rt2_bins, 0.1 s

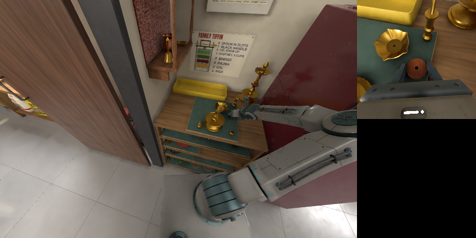R 577 -278 30, 64 2 -77, 3 -100 0, 55. Base. Camera 1 147 671, 65 -2 -76, -4 -100 0

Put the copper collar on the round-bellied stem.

0 127 130 135 128 128 128 152 128 128 128
